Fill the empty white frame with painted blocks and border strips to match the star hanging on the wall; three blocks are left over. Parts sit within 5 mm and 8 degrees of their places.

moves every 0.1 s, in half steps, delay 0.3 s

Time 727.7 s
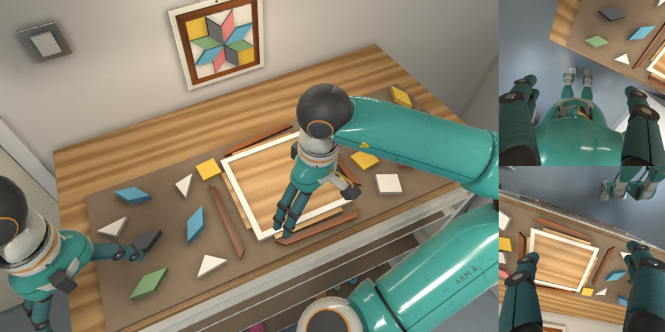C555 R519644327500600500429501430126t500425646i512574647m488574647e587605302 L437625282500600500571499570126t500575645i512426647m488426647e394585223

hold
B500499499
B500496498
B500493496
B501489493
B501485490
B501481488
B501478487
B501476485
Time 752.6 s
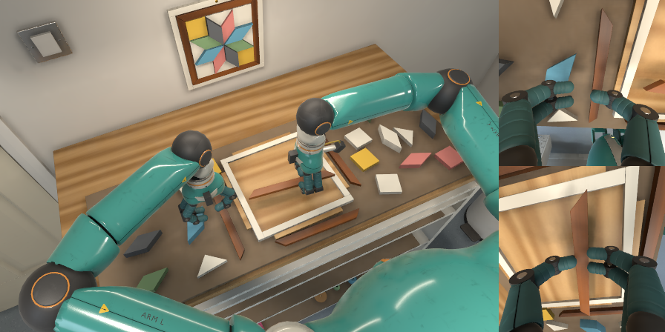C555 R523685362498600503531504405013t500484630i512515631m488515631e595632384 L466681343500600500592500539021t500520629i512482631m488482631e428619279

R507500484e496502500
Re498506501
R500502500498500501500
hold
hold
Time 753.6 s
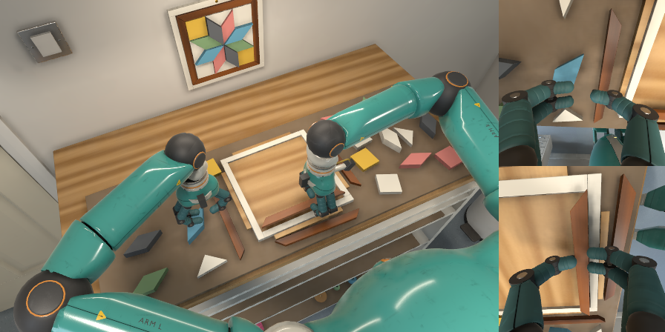C555 R528689351500600500540500408013t500484630i512515631m488515631e595635384 L463681342500600500592500539021t500520629i512482631m488482631e428619276

R499506498t500507496i500494497m500494497
Rt500503499i500498499m500498499
R502502499t500499500i500501500m500501500
Rt500498500i500503500m500502500
Rt500497500m500503500
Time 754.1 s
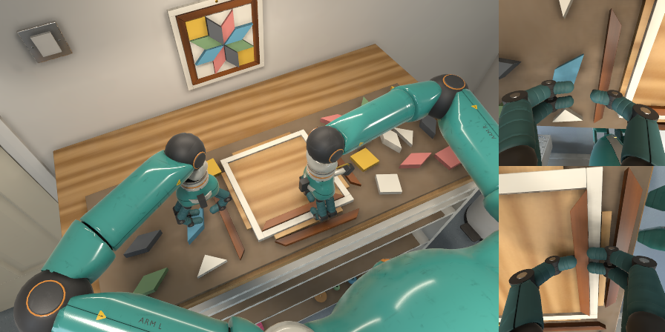C555 R528692351500600500540500408013t500484630i512515631m488515631e595636384 L463681342500600500592500539021t500520629i512482631m488482631e428619276

hold
hold
hold
R500498500
R500490500 L501500502
R500482500500498500500t500497500i500503500m500503500 L503500503
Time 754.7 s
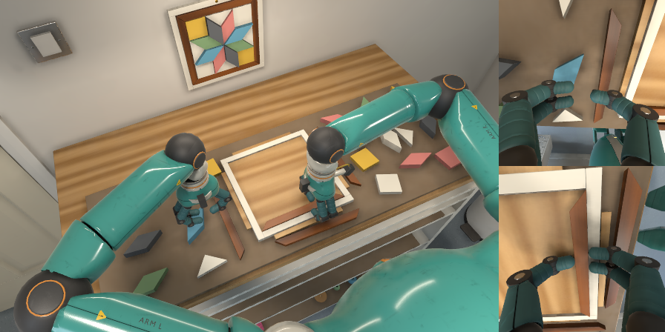C555 R528692350500600500540500408019t500481630i512517631m488517631e595636384 L463681342500600500592500539021t500520629i512482631m488482631e428619276

R505474502500494500500t500489500i500512500m500512500 L506502504
R515470505500490500500t500483504i500518504m500518504 L508502503
R528474510500482500500t500485504 L510504503e503496507
R539480512500474500500 L512504504e503494507
R547488515500468500500 L510502504
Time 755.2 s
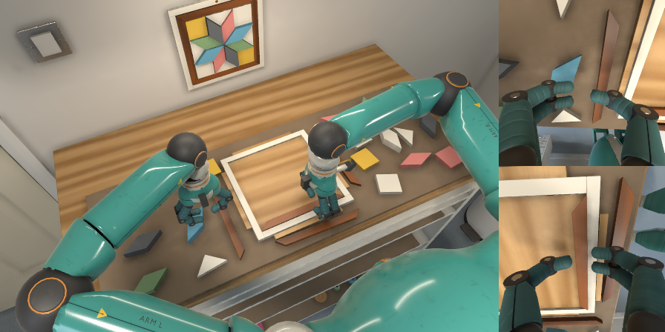C555 R530687351500600500544500410036t500473631i512526632m488526632e597633384 L464681342500600500592500540021t500520629i512482631m488482631e428620277

R552494518500464500500 L510502504
R554498517500462500500 L510504504
R554500517500462500500 L510504504
R554500517499464498500 L510504504
R554500517499464498500 L510502504
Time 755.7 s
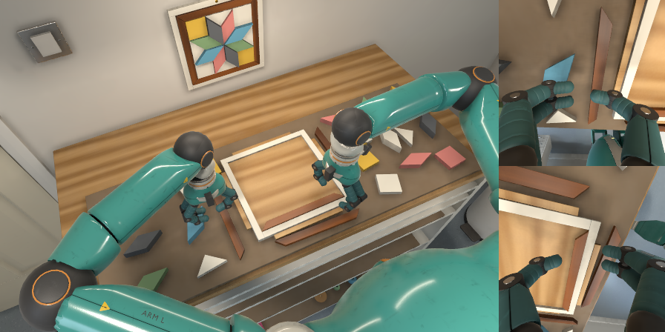C555 R541684355500600500566500425055t500463634i512535635m488535635e607632385 L467682343500600500592500540021t500520629i512482631m488482631e428619279

R554500517500464500500 L510502504
R554502517500464500500e565496489 L510502504
R552502518500464500500e566494486 L510504504
R552502518500464500500 L508504503
R554504517500462500500 L508504503
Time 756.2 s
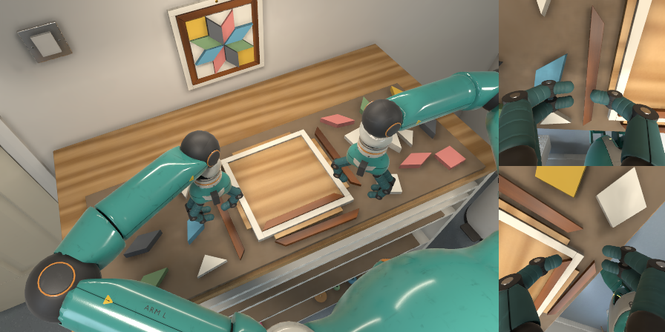C555 R557684360500600500589500455055t500463634i512535635m488536635e628633384 L470683345500600500592500540021t500520629i512482631m488482631e429619282

R554504517500462500500 L510502504
R550504516499466498500 L510502504
R542502513500472500500 L508502503
R530500509500478500500 L505502502
R520500507500486500500 L503502501
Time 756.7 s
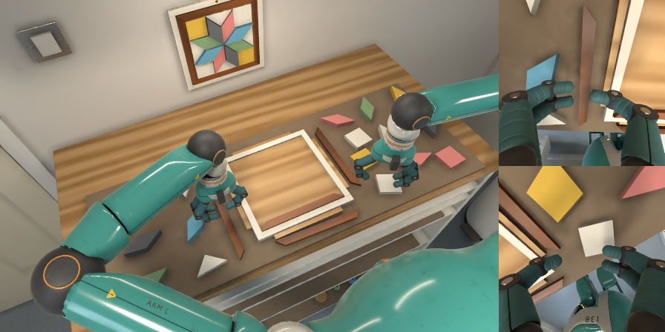C555 R572685365500600500599500488055t500463634i512535635m488536635e645633378 L473684346500600500592500540021t500520629i512482631m488482631e430620285

hold
R503500501 L500500500
hold
hold
L500516500
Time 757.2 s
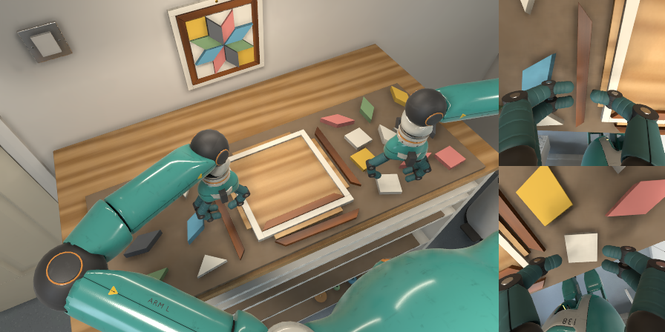C555 R577685366500600500600500499055t500463634i512535635m488536635e651632375 L474684346500600500592500540021t500520629i512482631m488482631e430620285

L497532499
L497538499
L500534500
L500524500
L500514500
L500506500
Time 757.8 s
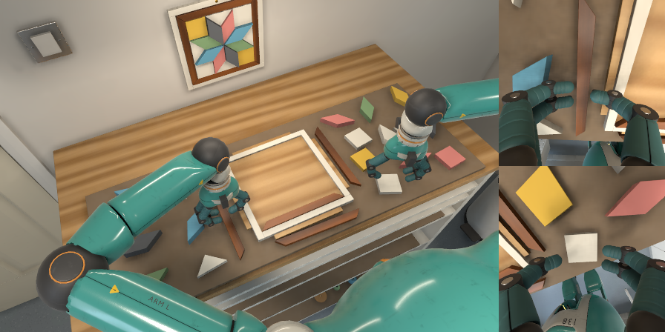C555 R577685366500600500600500499055t500463634i512535635m488536635e651632375 L473691346500600500592500539021t500520629i512482631m488482631e430623286

hold
hold
Lt500495500i500504500m500504500
Lt500494500i500505500m500505500
Li500505500m500505500
Lt500501500i500501500m500502500
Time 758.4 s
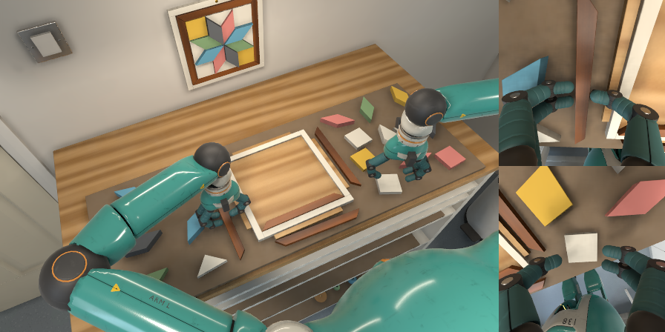C555 R577685366500600500600500499055t500463634i512535635m488536635e651632375 L473693346500600500592500540020t500519629i512482631m488482631e430624286

Lt500498498i500502498m500502498
hold
L500500500t500496498i500503499m500503499
L500488500e501490497
L501476502m500502500e504484498
L506464510i500503499m500503499e507482506
L515460520t500496498m500504498
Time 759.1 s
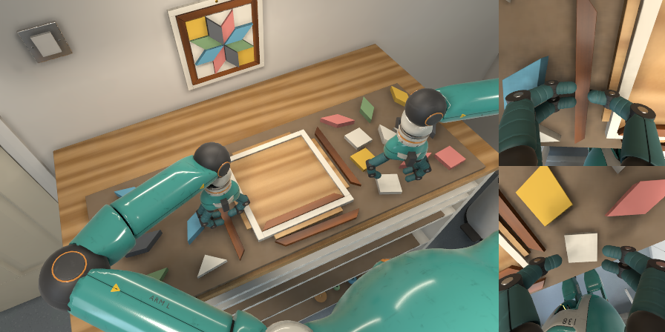C555 R577685366500600500600500499055t500463634i512535635m488536635e651632375 L473693346500600500592500539014t500516629i512485630m488485630e430623286

L528470538i500504498
L539490549t500495498m500505498
L545504557t500494497i500505498
L542512556
L532512541t500493496i500506497m500506497
